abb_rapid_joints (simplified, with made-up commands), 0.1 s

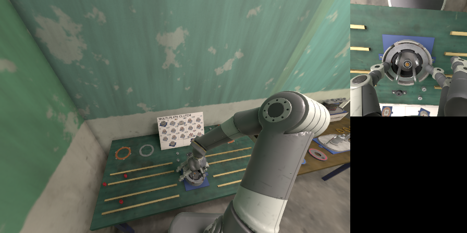R joints 37 32 47 136 -60 35 -61, 423 39 78, 0 0 -100, -24 97 0, 93, tips 0 -61 176, 30 109 169, 0 55 178, -30 111 168. Torso joints 804. Base. Camera 26 159 865, 78 2 -63, 3 -100 0
MoveAbsJ [36.5,32.4,46.6,136.2,-60.0,35.0,-60.6], v10, fine, tool0;
g_MoveTo 92.5;
Set_thumb [0.0,-61.0,176.1];
Set_index [30.3,108.8,168.8];
Set_middle [0.0,54.8,178.2];
Set_ring [-30.3,110.5,167.9];
Set_torso [804.0];
Set_base [0.0,0.0,0.0];

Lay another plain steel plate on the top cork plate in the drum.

MoveAbsJ [37.3,31.6,47.7,136.3,-59.1,35.8,-61.9], v50, fine, tool0;
g_MoveTo 110.4;
Set_thumb [0.0,-68.0,175.6];
Set_index [30.3,124.3,157.2];
Set_middle [0.0,67.0,177.6];
Set_ring [-30.3,123.1,158.2];
